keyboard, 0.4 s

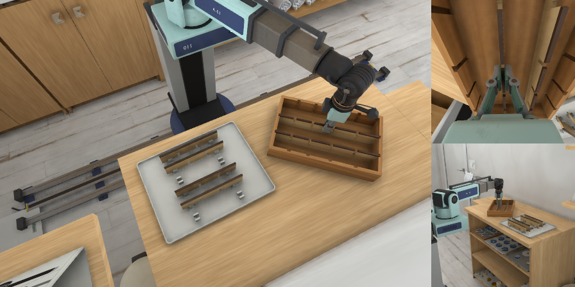R 344 782 474, 0 100 0, -29 0 -96, 5. Base. Camera 831, -3 88 47, 100 4 0

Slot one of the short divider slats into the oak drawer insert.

> z21
